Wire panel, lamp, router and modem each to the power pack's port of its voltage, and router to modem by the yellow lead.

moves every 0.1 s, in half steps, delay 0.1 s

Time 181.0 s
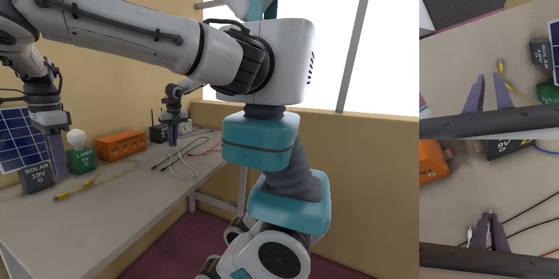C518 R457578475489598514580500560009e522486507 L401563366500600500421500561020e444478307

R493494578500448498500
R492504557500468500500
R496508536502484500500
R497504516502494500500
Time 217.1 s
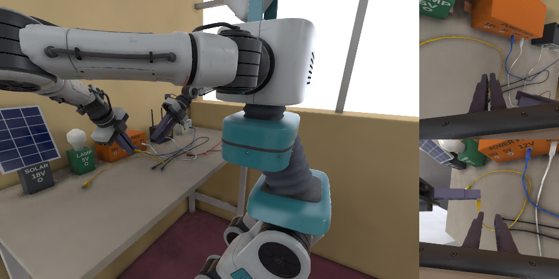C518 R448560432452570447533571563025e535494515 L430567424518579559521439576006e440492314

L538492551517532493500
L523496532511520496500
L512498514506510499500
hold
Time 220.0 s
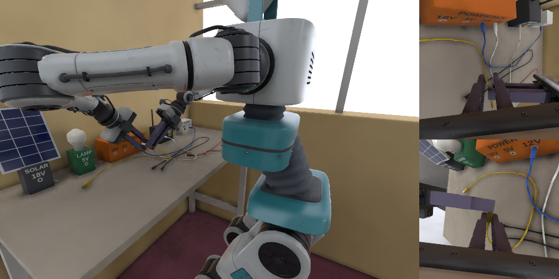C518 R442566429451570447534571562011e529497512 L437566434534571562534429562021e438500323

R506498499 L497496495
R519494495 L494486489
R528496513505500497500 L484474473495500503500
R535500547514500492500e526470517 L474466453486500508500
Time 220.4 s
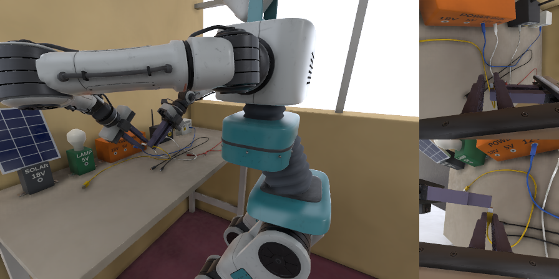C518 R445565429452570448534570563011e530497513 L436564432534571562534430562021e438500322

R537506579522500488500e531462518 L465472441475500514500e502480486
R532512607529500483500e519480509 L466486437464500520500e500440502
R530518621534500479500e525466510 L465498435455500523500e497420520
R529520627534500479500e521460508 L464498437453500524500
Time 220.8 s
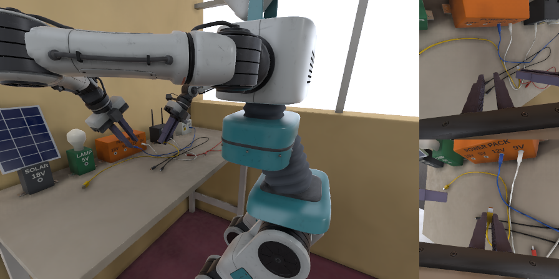C518 R452567448459583462540554574011e537491516 L429559420524586545541449575021e438491319

R527516626536500480500 L465502435453500526500
R527514626536500480500 L464500437453500526500
R529516627536502480500 L469500446457500523500
R527516628536502482500 L477500459469500517500
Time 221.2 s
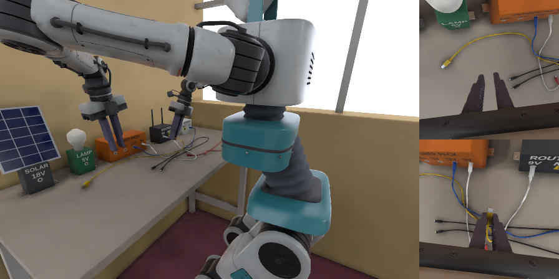C518 R458570476472595485546527584011e540484518 L422559406506599512547486587021e438479325

R522518619531500483500e496488497 L486500475480500511500
R517522602525500486500e494494497 L494500489
R511522579518500491500e492498497
R505516552509500495500e498504500
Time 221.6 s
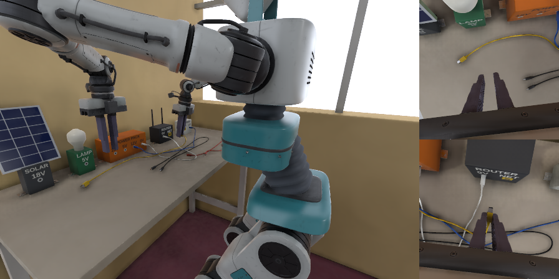C518 R463575500484598505548503587011e541482517 L419559401500600500548500588021e438475330

R500508526504500499500
hold
hold
hold
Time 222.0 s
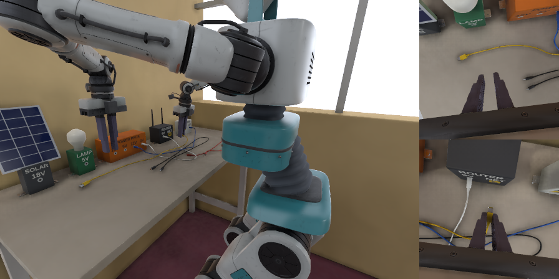C518 R463577505485598508548500588011e540483517 L419559401500600500548500588021e438475330

R500500500
hold
hold
hold
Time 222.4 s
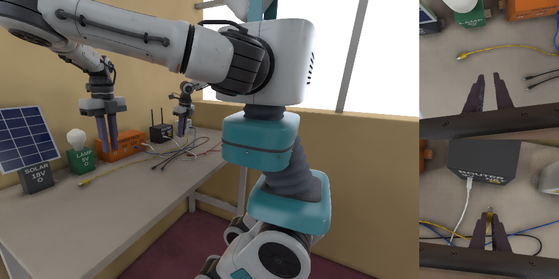C518 R463577505485598508548500588011e540483517 L419559401500600500548500588021e438475330

hold
hold
R491502505
R480504511
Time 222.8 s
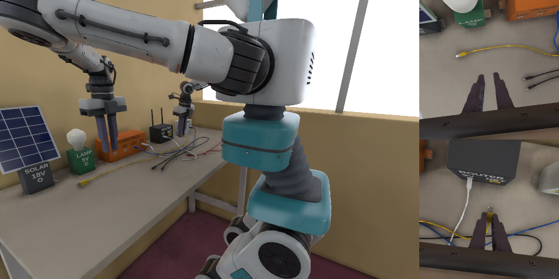C518 R463577505485598508548500588011e540483517 L419559401500600500548500588021e438475330

R466506519
R457506525
R459504523
R466502519
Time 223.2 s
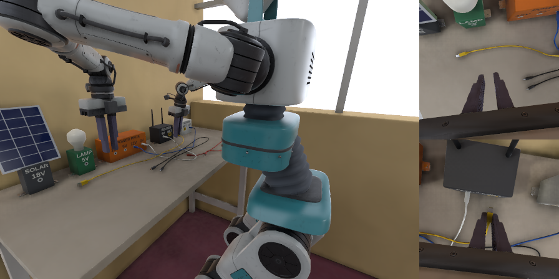C518 R455578509485599508548500588011e535485515 L419559401500600500548500588021e438475330

R478500512
R485500507
R488498508
R491498507
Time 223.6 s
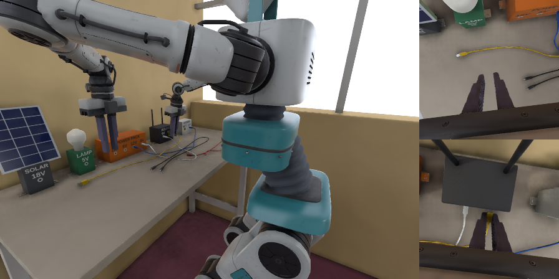C518 R450578512485599508548500588011e531487513 L419559401500600500548500588021e438475330

hold
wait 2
R493498503502500502500
R487498506503500505500
R485496507
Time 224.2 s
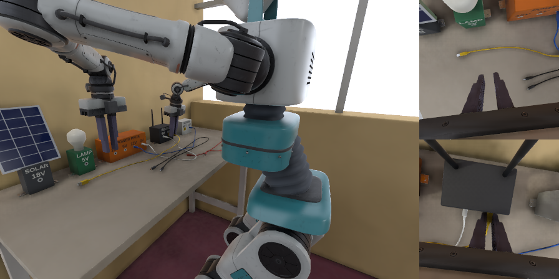C518 R449578513485599508548500588011e530487513 L419559401500600500548500588021e438475330

R482496509503500507500
hold
hold
hold
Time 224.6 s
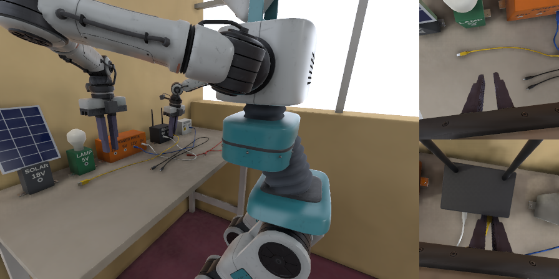C518 R448578513484598509549500587011e530488512 L419559401500600500548500588021e438475330

R493496503500500502500
R498498500498500500510
R498498500500500500500
hold
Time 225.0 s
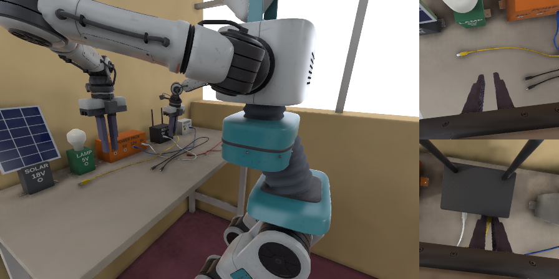C518 R448578513485598508549500587011e529488512 L419559401500600500548500588021e438475330

hold
R504502499 L500500500500502500500
R509494497 L494504497500510500500
R514482492 L486510489500524500500
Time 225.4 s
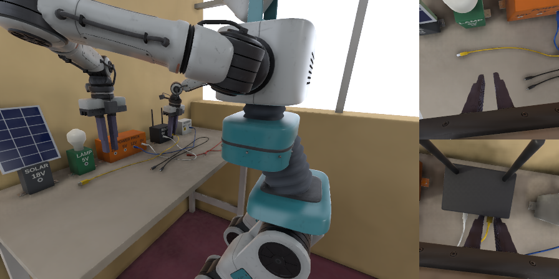C518 R448578513484598509549500587021e529488512 L419559401500600500548500588021e438475330

R524468480498500502500 L471520479500546500500
R529458460493500503500 L461528469500566500500
R517464428485500507500 L452534461500580500500
R501476399476500512500e521490510 L446536458500590500500e501520482
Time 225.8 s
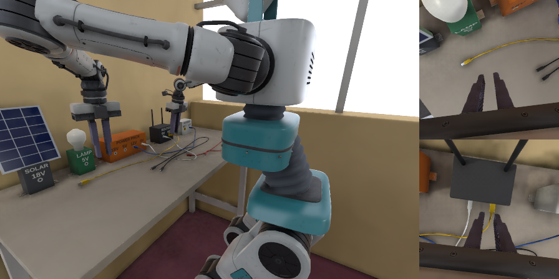C518 R453572508483598507548503587021e535483515 L413563397500600500574500567021e438479328

R491482385471500515500 L442538458500596500500
R490484383469500515500 L442538458500594500500
R490486383469498515500 L448536461500588500500
R488484382469498517500 L455530466500576502500
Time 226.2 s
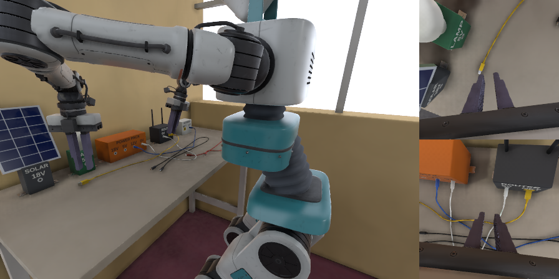C518 R452567485472595488547525585021e539483517 L401571387501600500600499505021e437485325

R487484384469500517500 L468520476500554502500
R489484385469500517500e496514499 L480512484500534502500
R490484383469500517500 L491506492500518500500
R491484387471498517500
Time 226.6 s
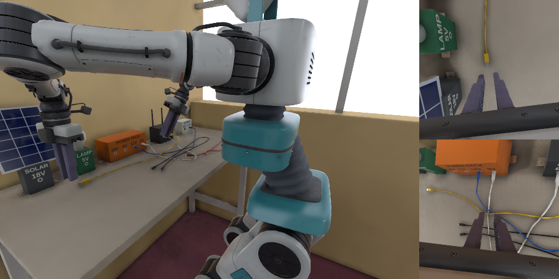C518 R450563459461586467542549576021e539487517 L394576382500600500593500463021e437488324

R491486401473498514500
R492490417478500512500
R494492442484500509500
R498494465491500505500
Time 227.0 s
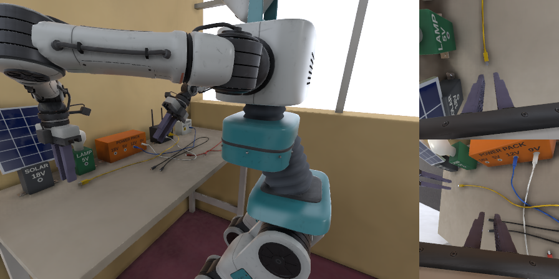C518 R448560437453573451536567565021e536491516 L394576381500600500592500460021e437489324

R501498484496500501500
hold
hold
hold
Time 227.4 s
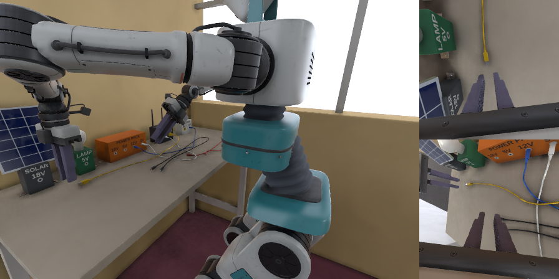C518 R448560432451570448534571562021e535493515 L394576381500600500592500460021e437489324

hold
hold
R498500502
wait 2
R500502500
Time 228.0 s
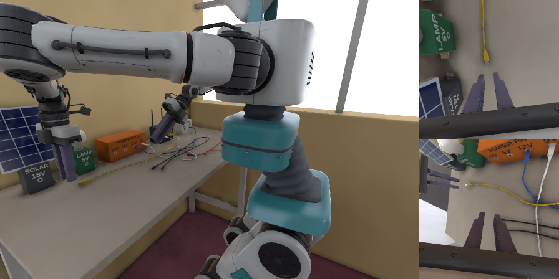C518 R447560433451570448534571562021e535493515 L394576381500600500592500460021e437489324

hold
L500502502
L503510509
L506518515
